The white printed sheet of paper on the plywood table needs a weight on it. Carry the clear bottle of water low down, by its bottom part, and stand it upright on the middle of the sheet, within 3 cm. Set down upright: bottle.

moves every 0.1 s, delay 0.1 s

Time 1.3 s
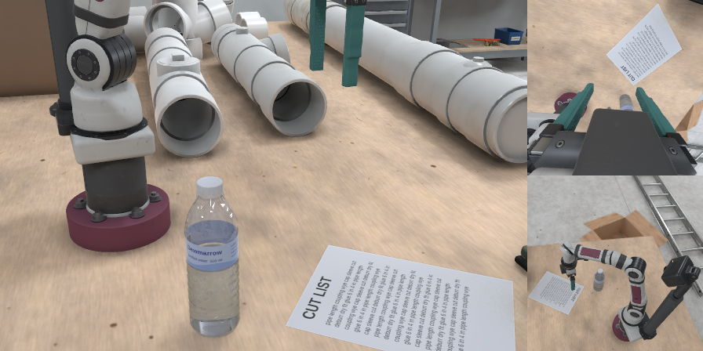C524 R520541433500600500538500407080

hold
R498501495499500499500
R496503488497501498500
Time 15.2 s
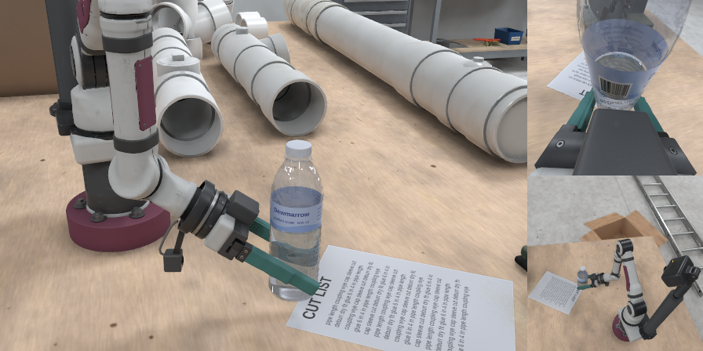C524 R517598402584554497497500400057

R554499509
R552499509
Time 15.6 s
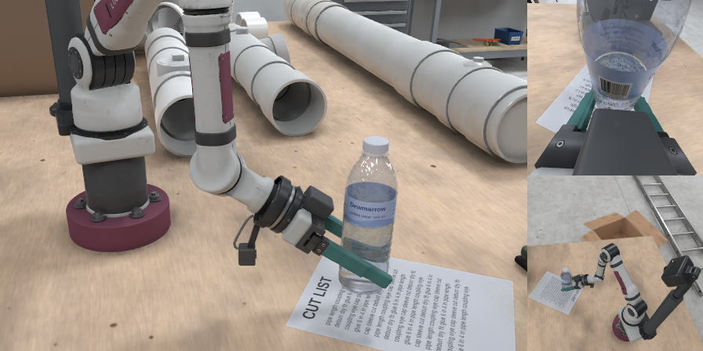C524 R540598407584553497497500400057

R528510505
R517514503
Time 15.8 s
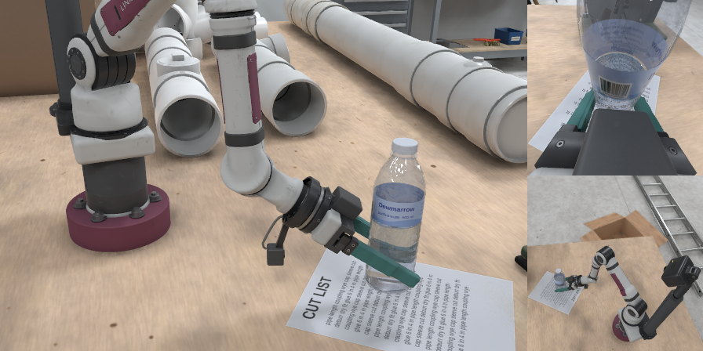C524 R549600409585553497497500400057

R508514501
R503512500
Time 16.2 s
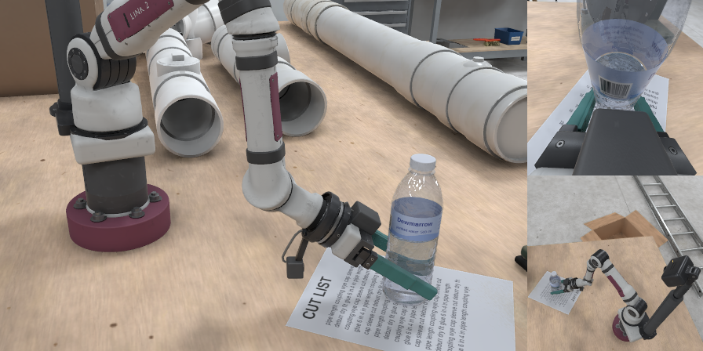C524 R554606409585553497497500400057

R500503500
hold
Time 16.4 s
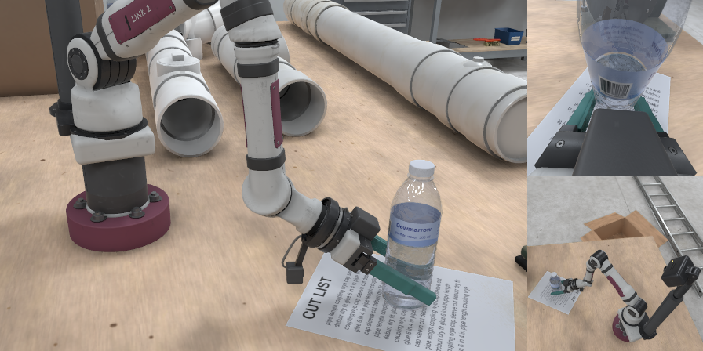C524 R553608409585553497497500400057

hold
R500501500500500500523
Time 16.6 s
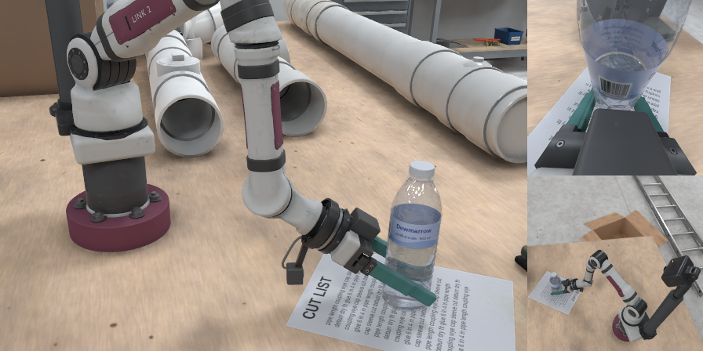C524 R554608409585553497497500400057

hold
hold
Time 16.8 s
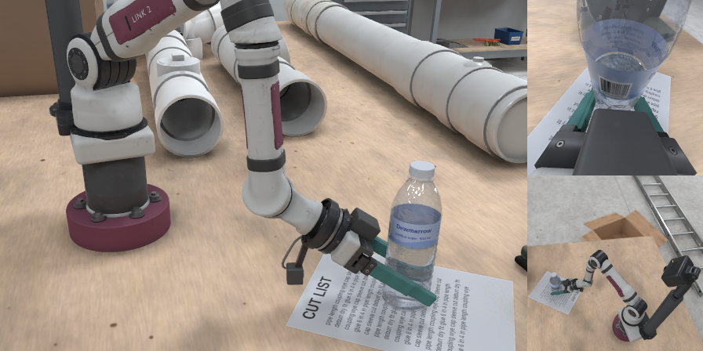C524 R554608409585553497497500400057

hold
hold
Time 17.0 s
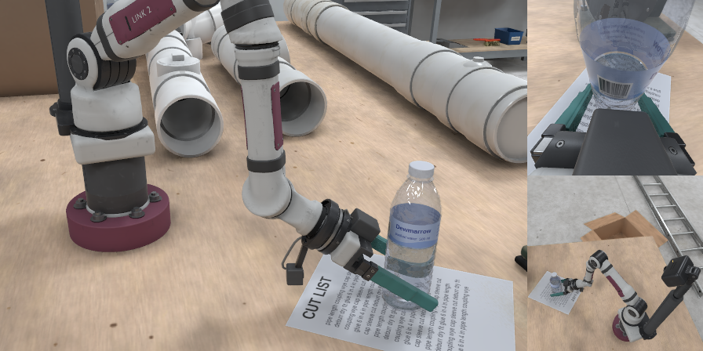C524 R554608409585553497497500400080

hold
R497499500
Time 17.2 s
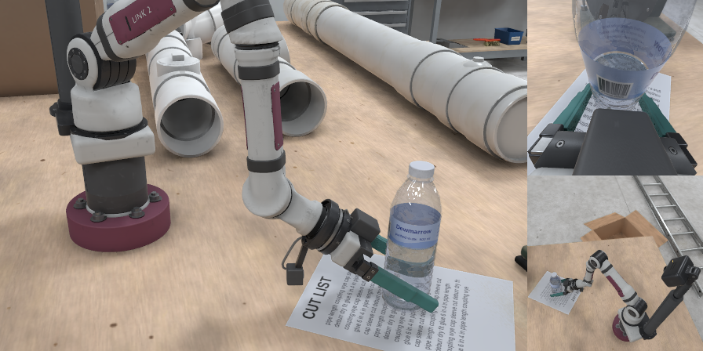C524 R554608409585553497497500400080

R492498500
R482496501
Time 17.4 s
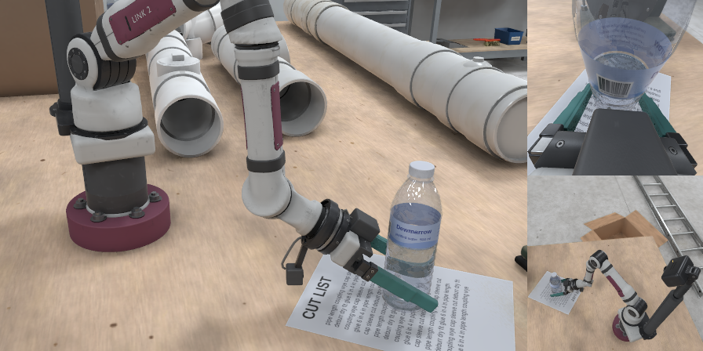C524 R553608409585553497497500400080

R471493502
R463488502
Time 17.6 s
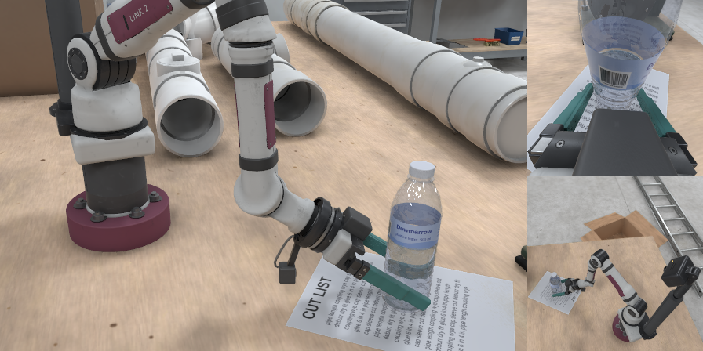C524 R549607410585553497497500400080

R460484502
R463482501
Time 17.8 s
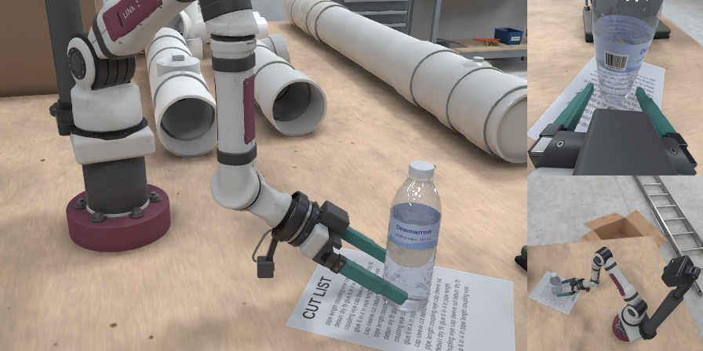C524 R541605410585553497497500400080

R469482501
R478485501
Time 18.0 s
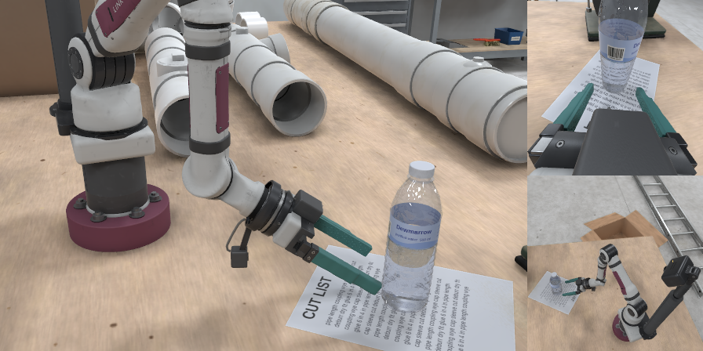C524 R533601410585553497497500400080

R486489501
R493493501
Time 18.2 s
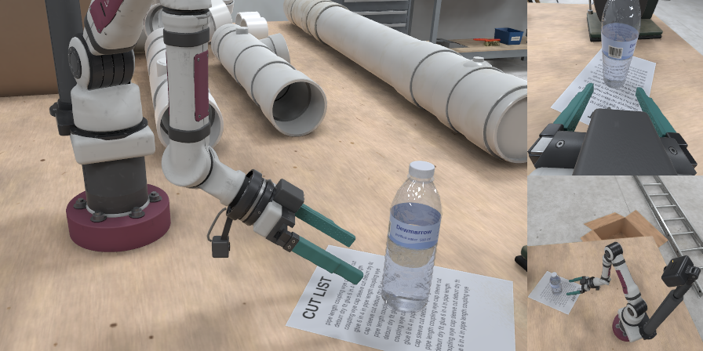C524 R528597410585553497497500400080

hold
R500500500
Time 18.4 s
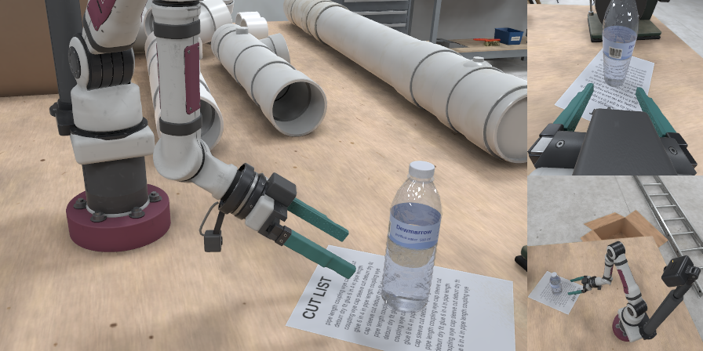C524 R526595410585553497497500400080

hold
hold
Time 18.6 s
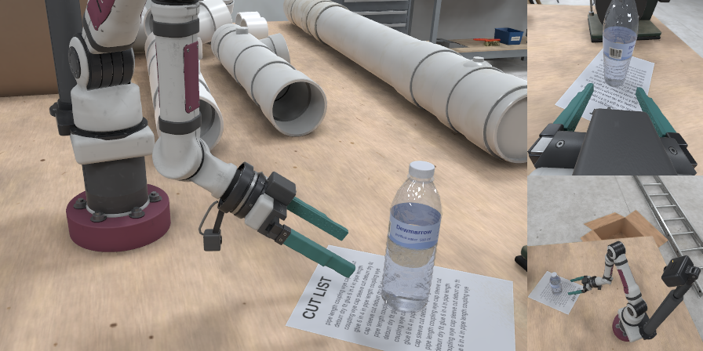C524 R526595410585553497497500400080

hold
hold
